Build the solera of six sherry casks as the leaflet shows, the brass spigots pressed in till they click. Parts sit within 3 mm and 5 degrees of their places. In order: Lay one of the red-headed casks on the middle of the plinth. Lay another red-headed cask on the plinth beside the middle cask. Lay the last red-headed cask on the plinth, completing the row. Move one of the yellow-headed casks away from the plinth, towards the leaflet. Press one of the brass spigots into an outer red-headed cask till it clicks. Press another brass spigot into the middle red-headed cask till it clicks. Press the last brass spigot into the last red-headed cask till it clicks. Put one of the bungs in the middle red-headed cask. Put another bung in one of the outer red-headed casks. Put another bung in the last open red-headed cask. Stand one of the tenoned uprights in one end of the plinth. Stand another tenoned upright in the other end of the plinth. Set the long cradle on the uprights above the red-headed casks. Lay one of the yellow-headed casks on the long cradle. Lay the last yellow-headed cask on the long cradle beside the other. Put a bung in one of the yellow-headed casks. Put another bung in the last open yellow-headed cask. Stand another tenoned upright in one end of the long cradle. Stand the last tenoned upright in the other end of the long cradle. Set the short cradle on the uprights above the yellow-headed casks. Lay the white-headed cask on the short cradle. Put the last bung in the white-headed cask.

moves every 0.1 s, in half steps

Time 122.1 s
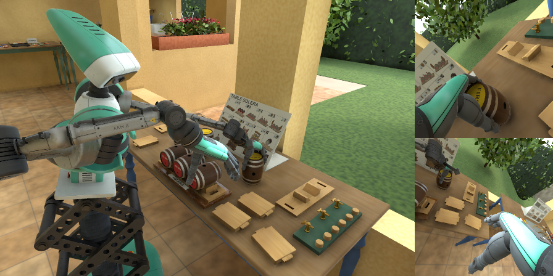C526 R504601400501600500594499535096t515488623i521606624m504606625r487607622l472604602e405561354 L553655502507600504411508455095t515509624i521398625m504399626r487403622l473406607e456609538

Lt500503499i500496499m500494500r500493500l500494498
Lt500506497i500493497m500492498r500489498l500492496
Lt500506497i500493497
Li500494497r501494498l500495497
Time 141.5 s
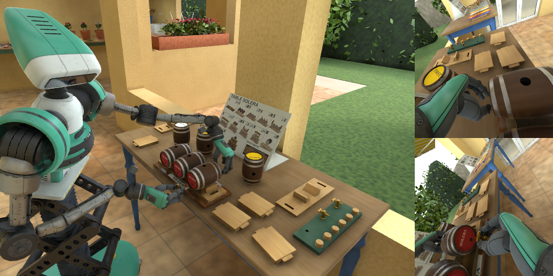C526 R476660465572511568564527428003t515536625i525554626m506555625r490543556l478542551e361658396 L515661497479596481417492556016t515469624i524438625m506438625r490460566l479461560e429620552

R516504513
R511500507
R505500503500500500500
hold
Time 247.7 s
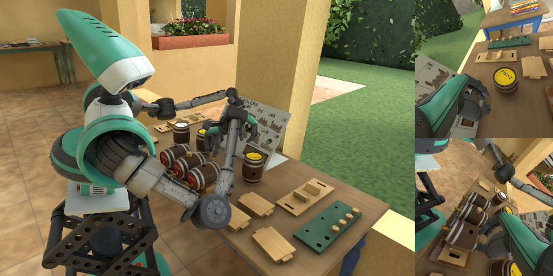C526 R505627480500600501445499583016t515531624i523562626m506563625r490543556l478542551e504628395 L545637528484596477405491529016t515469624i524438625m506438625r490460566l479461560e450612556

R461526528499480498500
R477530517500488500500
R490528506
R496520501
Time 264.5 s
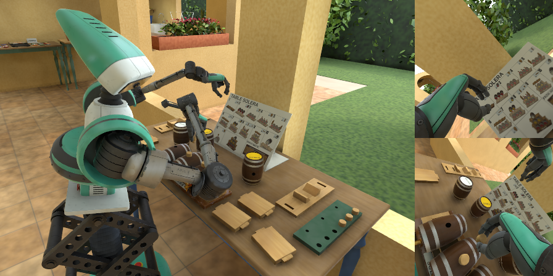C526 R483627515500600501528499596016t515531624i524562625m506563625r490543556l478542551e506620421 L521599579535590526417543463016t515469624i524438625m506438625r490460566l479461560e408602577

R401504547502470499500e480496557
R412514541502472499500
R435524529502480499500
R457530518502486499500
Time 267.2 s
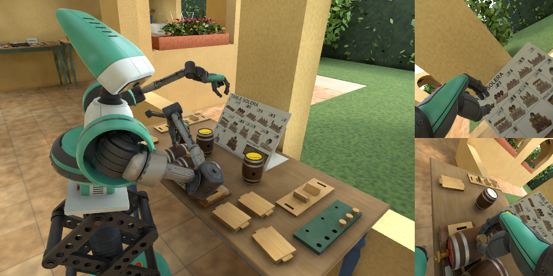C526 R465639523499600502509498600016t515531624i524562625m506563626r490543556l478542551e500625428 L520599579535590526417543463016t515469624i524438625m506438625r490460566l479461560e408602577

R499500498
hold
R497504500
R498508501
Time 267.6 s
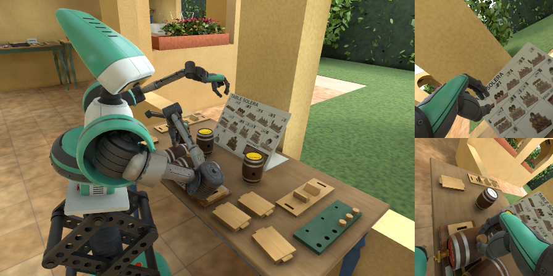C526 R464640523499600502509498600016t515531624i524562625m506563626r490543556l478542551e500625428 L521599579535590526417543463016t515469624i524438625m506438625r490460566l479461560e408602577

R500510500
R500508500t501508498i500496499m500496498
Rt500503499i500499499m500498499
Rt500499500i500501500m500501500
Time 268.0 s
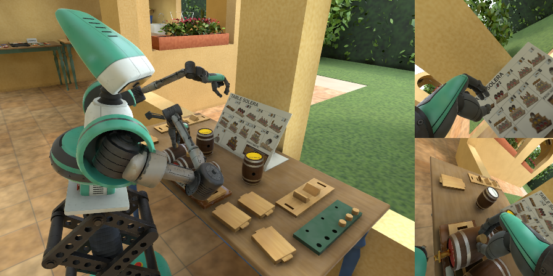C526 R464641523499600502509498600018t515530624i524562625m506564625r490543556l478542551e500626428 L520599579535590526417543463016t515469624i524438625m506438625r490460566l479461560e408602577

Rt500499500i500502500m500502500
Rt500498500i500502500m500502500
Rt500498500i500503500m500503500
Rt500495500i500506500m500506500r500499501l500499501
Rt500493500i500507500m500509500r500499502l500500503
Rm500509500r500498506l500499504
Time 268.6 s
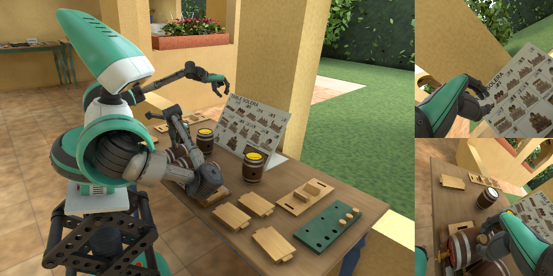C526 R464641523499600502509498600029t514525624i524569625m506570625r490543557l478542552e500626428 L520599579535590526417543463016t515469624i524438625m506438625r490460566l479461560e408602577

Rr500499504l501498506
Rm500500501r500498506
Rm500497500r500499505l500499502
R499498498l500500502
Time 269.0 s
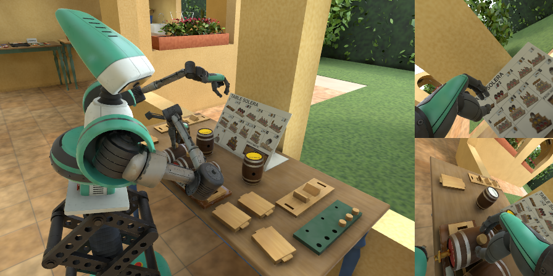C526 R464641523499600502509498600036t514521624i524571625m506574626r490540564l478540557e500626428 L520599579535590526417543463016t515469624i524438625m506438625r490460566l479461560e408602577

hold
Rr500500501
R500498500
hold
R500496500l501499501
R500492500
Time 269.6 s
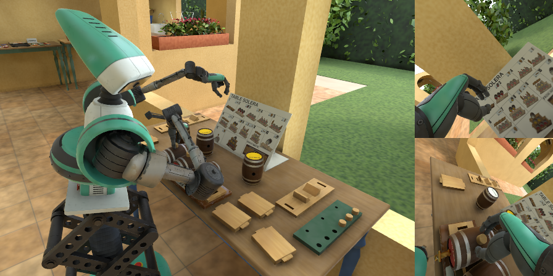C526 R464641523499600502509498600035t514521624i524571625m506572625r490540566l478539559e500626428 L520599579535590526417543463016t515469624i524438625m506438625r490460566l479461560e408602577

R500486500
R499478498
R499470498
R500468500
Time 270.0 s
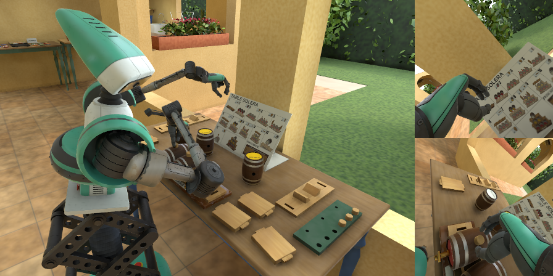C526 R464637523499600502509498600035t514521624i524571625m506572625r490540566l479539560e500624429 L520599579535590526417543463016t515469624i524438625m506438625r490460566l479461560e408602577

R500472500
R500480500
R500488500
hold
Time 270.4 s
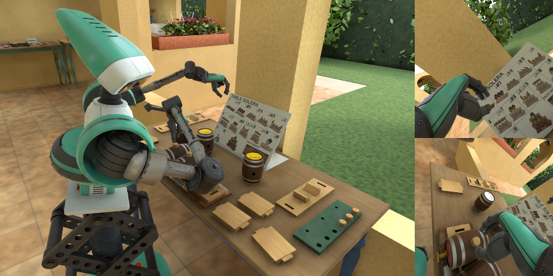C526 R464632523499600502509498600035t514521624i524571625m506572625r490540566l479539560e500622431 L520599579535590526417543463016t515469624i524438625m506438625r490460566l479461560e408602577

R500498500
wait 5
R499500498
hold
hold
hold
R506488495t501495500i500506500m500506500
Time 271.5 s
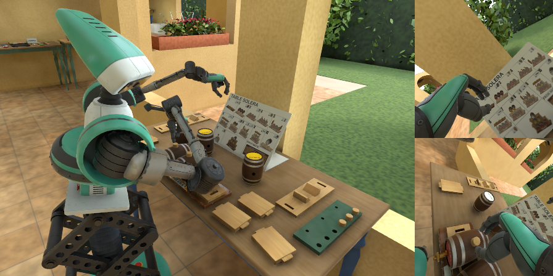C526 R464632523499600502509498600035t514521624i524571625m506572625r490540566l479539560e500622431 L520599579535590526417543463016t515469624i524438625m506438625r490460566l479461560e408602577

R517474489500500503500t501489500i500512500m500511500
R532462476501500504500t500484500i500517500m500516500
R550458460t500482500i500518500m500517500
R567466446t500481500i500517500m500518500
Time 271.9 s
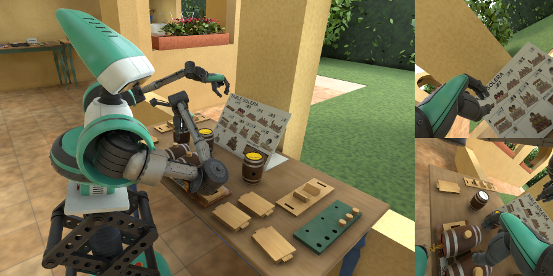C526 R472624517498600503509498600072t515503625i524591625m506591625r490540566l479539560e503621427 L520599579535590526417543463016t515469624i524438625m506438625r490460566l479461560e408602577

R578480437498502501500t500482499i500517499m500518500e532488426
R583496434497508500500t500488498e528490416
R587506436499514498500e519496418
R589514441499522496500
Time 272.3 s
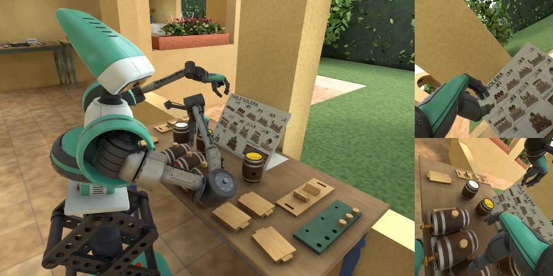C526 R490624503498600502516498599096t515489623i524605624m506605625r490540566l479539560e508619410 L520599579535590526417543463016t515469624i524438625m506438625r490460566l479461560e408602577

R590520445498526494500m500501500
R591522446496528493500
R590526445495530494500
R586530443495530494500
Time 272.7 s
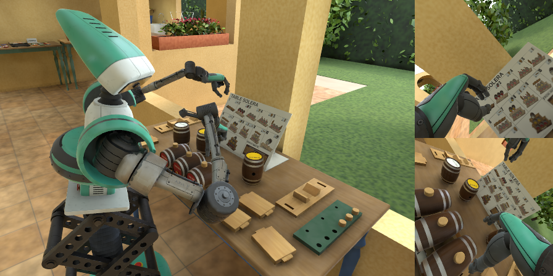C526 R509629492502600500537499593096t515488623i524605624m506606625r490540566l479539560e508620396 L520599579535590526417543463016t515469624i524438625m506438625r490460566l479461560e408602577

R586532443496528493500
R584536442498528494500
R581540441498528494500
R579544441496528493500
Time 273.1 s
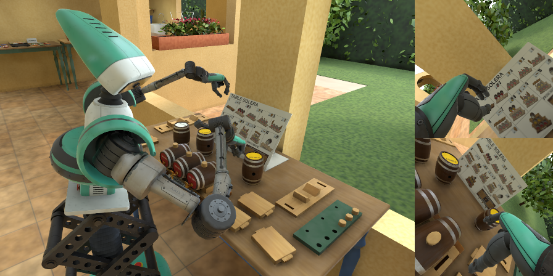C526 R526637480506600497554499584096t515488623i524605624m506606625r490540566l479539560e505621383 L521599579535590526417543463016t515469624i524438625m506438625r490460566l479461560e408602577

R577546440496526493500
R574552439498526494500
R569558442498524494500
R561566448498522494500
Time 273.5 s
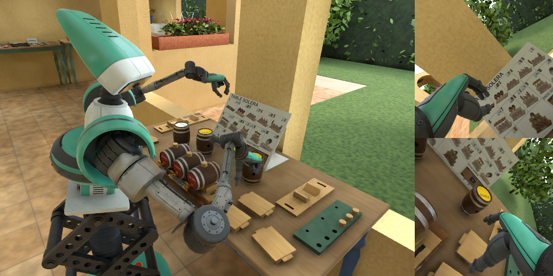C526 R541648467509599494569498573096t515488623i524605624m506606625r490540566l479539560e501622373 L521599579535590526417543463016t515469624i524438625m506438625r490460566l479461560e408602577

R553570455498520494500
R538570465499514496500e482506479
R525564476499510498500
R512548487
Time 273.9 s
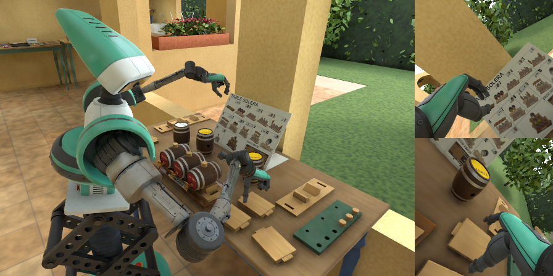C526 R549662461510599492575497566096t515488623i524605624m506606625r490540566l479539560e497624368 L521599579535590526417543463016t515469624i524438625m506438625r490460566l479461560e408602577

R502534496
R500516500500500497500
R498508501
hold
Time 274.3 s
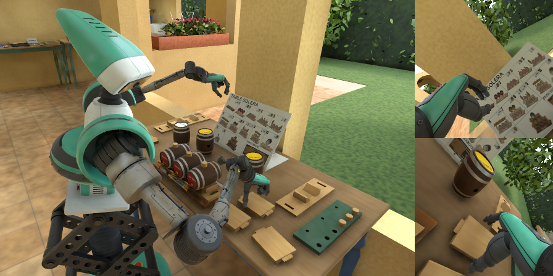C526 R549666461511599492575497566096t515488623i524605624m506606625r490540566l479539560e496625368 L521599579535590526417543463016t515469624i524438625m506438625r490460566l479461560e408602577

hold
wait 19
R503502500
R504508502
R505516503
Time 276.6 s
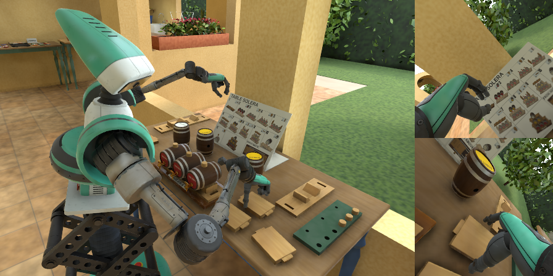C526 R550667461511599492575497566096t515488623i524605624m506606625r490540566l479539560e496626368 L520599579535590526417543463016t515469624i524438625m506438625r490460566l479461560e408602577

R504524502
R503524500502500499500
R502518499
R502512499
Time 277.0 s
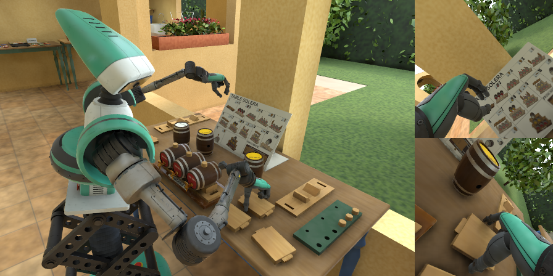C526 R551671461512599493575496566096t515488623i524605624m506606625r490540566l479539560e495627369 L521599579535590526417543463016t515469624i524438625m506438625r490460566l479461560e408602577

R500508500
hold
hold
Rt500508502i500495501m500497500
Rt500510502i500489501m500492500
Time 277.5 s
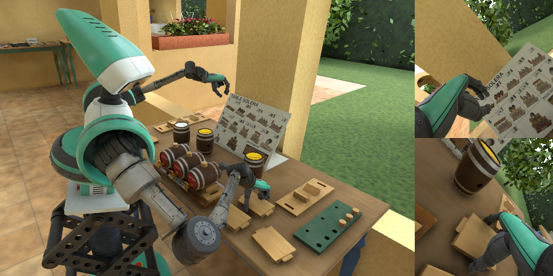C526 R551672461512599493575496566096t515489623i524604625m506606625r490540566l479539560e495628369 L521599579535590526417543463016t515469624i524438625m506438625r490460566l479461560e408602577

Ri500487501m500488500
Rt500503500i500496500m500488500
Rt500507501i499499501m500500501
Rt501522503i499494502m500498501r500500497l500500498
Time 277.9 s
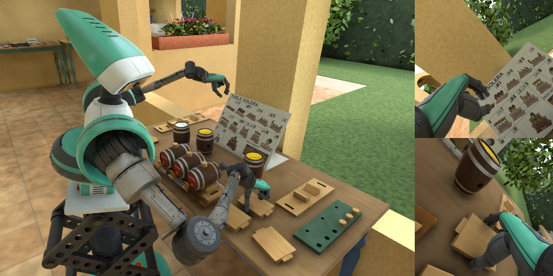C526 R551672461512599493575496566088t515494624i524597625m506596626r490540566l479539560e495628369 L521599579535590526417543463016t515469624i524438625m506438625r490460566l479461560e408602577

Rt501535501i499487502m500491500
Rt501534500i499482502m500486499r500500497l501500497
Rt501531499m500484499r500500497l501501497
Ri499481501r500500497
Rr500500497l500500498
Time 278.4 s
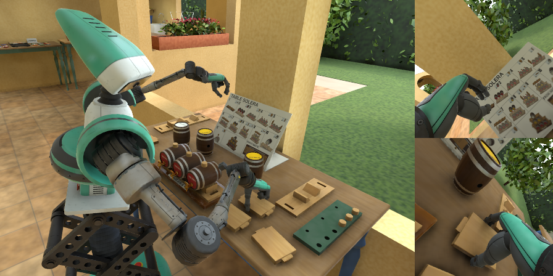C526 R551672461512599493575496566084t515498625i524598626m506598626r490540561l479540555e495628369 L521599579535590526417543463016t515469624i524438625m506438625r490460566l479461560e408602577

Ri499482502r500500497l500500498
hold
Rt502532500m499486500r500501497l500501498
R500496500
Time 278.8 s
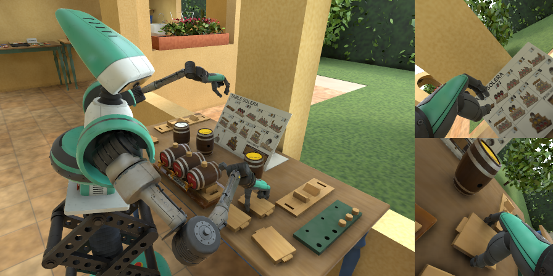C526 R551672461512599493575496566084t515498625i524598626m506598626r490541558l479540553e495628369 L521599579535590526417543463016t515469624i524438625m506438625r490460566l479461560e408602577

R500490500
R500480500r499501499l500501499
R499472498
R499464498
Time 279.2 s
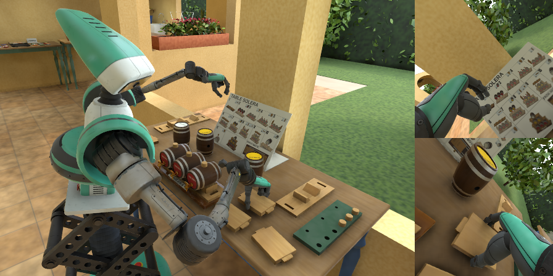C526 R551668461512599493575496566084t515498625i524598626m506598626r490541557l478541552e495627369 L521599579535590526417543463016t515469624i524438625m506438625r490460566l479461560e408602577

R500460500r500501499l500501499
R500462500
R502470499
R500482500
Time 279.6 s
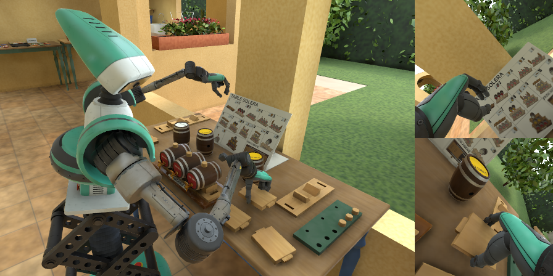C526 R551661461512599493575496566084t515498625i524598626m506598626r490542556l478542551e497625369 L521599579535590526417543463016t515469624i524438625m506438625r490460566l479461560e408602577

hold
R500496500
hold
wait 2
R495492504504500505500
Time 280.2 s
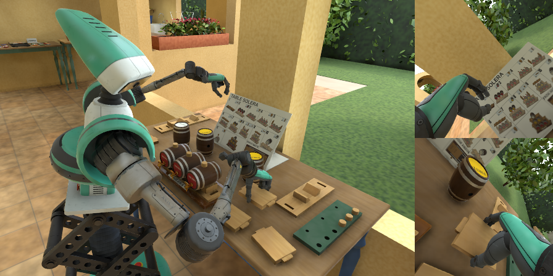C526 R551661461512599493575496566084t515498625i524598626m506598626r490542556l478542551e497625369 L521599579535590526417543463016t515469624i524438625m506438625r490460566l479461560e408602577

R489484509508500509500
R481472511516500515500
R474464509521500519500
R473460505527502522500
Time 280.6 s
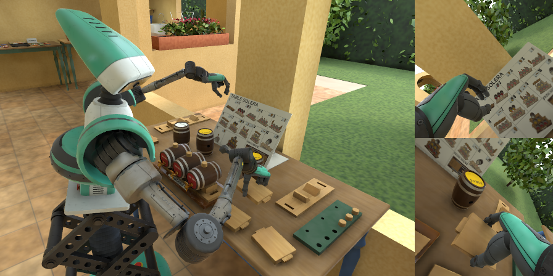C526 R546655464500600505576496565084t515498625i524598626m506598626r490542556l478542551e497624367 L521599579535590526417543463016t515469624i524438625m506438625r490460566l479461560e408602577

R470460502529502525500e491486471
R469464500530500527500
R470466502529500525500
R470470502529502525500
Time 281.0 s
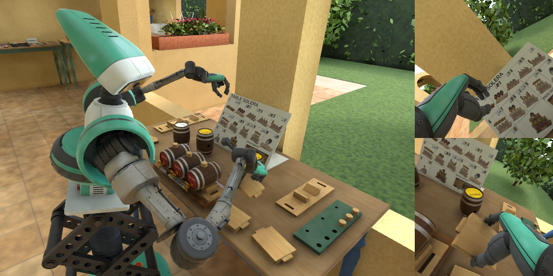C526 R539648465483595526577496564084t515498625i524598626m506598626r490542556l478542551e494622361 L521599579535590526417543463016t515469624i524438625m506438625r490460566l479461560e408602577

R469474500529502525500
R467478502530500527500
R470480502529500525500
R470482502529502525500
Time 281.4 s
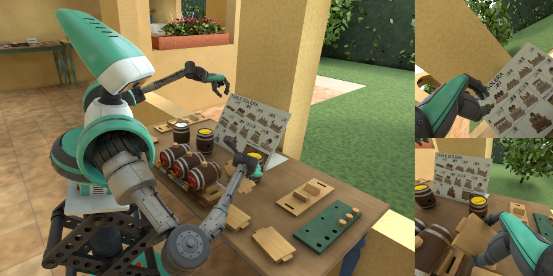C526 R532643466467583545577496563084t515498625i524598626m506598626r490542556l478542551e489621356 L521599579535590526417543463016t515469624i524438625m506438625r490460566l479461560e408602577

R467484502531502524500
R467486502531500524500
R469488503529500525500
R469492503530500527500
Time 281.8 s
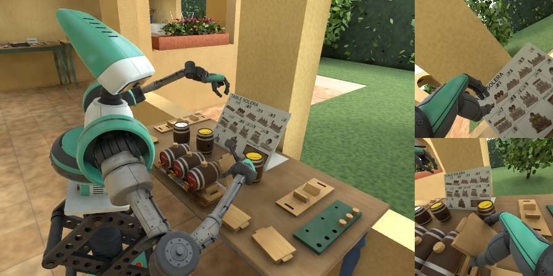C526 R525639467454564561578497562084t515498625i524598626m506598626r490542556l478542551e484622351 L520599579535590526417543463016t515469624i524438625m506438625r490460566l479461560e408602577

R467494504530500527500
R466496503529500525500
R467498504529500525500
R467504504529502525500
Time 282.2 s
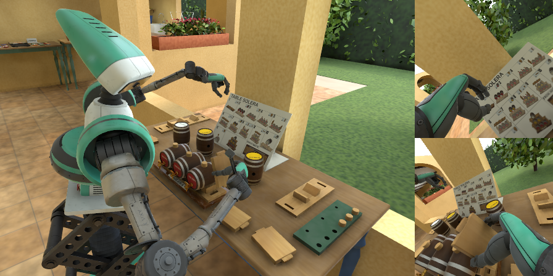C526 R518638468445540573579498561084t515498625i524598626m506598626r490542556l478542551e477627349 L520599579535590526417543463016t515469624i524438625m506438625r490460566l479461560e408602577

R467508504529502525500
R467516504528500524500
R471526503525500521500
R479534503519500516500
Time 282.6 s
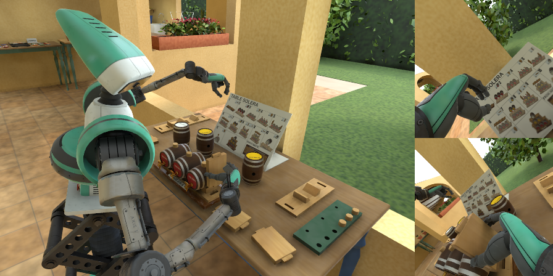C526 R511641469441517579580499560084t515498625i524598626m506598626r490542556l478542551e467636352 L521599579535590526417543463016t515469624i524438625m506438625r490460566l479461560e408602577

R484536503512500511500
R491532502
R498524501e495508507
R500514500e501500502
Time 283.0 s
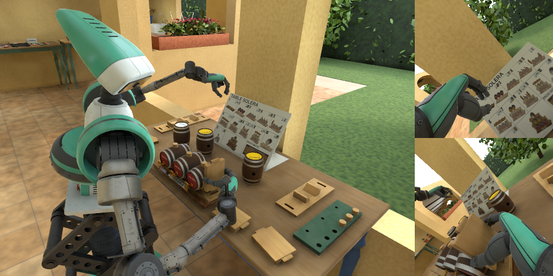C526 R510647470440512579580499560084t515498625i524598626m506598626r490542556l478542551e462641355 L521599579535590526417543463016t515469624i524438625m506438625r490460566l479461560e408602577

R500506500
hold
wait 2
R502502499
R500506497501498502500
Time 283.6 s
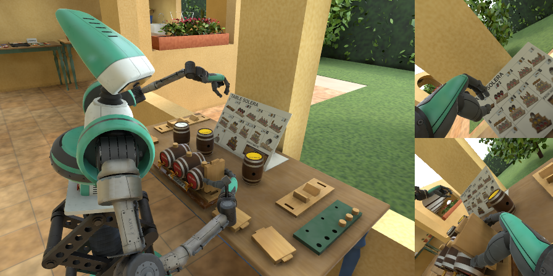C526 R510648470440513579580499560084t515498625i524598626m506598626r490542556l478542551e462641355 L521599579535590526417543463016t515469624i524438625m506438625r490460566l479461560e408602577

R500510497
R500512497501498502500
R502514499501498502500
R500516500
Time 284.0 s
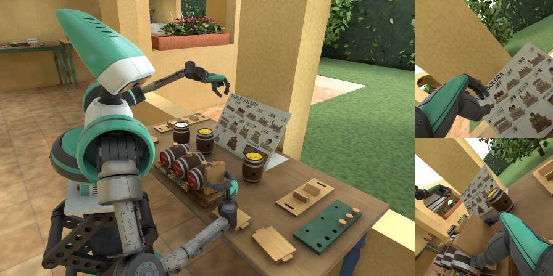C526 R511651469439511578579500562084t515498625i524598626m506598626r490542556l478542551e462642356 L521599579535590526417543463016t515469624i524438625m506438625r490460566l479461560e408602577

R500514500
R500514500
R500510500t501531500i498481502m501486500r500501500
R499508498
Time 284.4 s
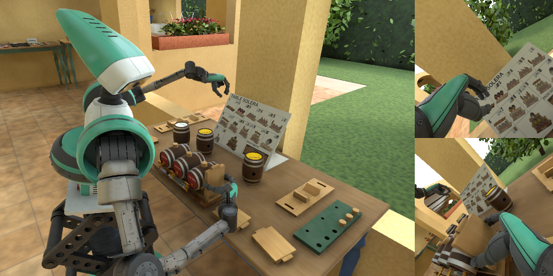C526 R511654469439511578579499562084t514498625i524598626m506598626r490542556l478542551e461644358 L521599579535590526417543463016t515469624i524438625m506438625r490460566l479461560e408602577

R499504498
hold
R500504500
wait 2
Rt500524501i499486502m500490500
Rt500508501i499495501m500496500
R500500500500500500500t500499500i500501500m500501500
Rt500499500m500501500
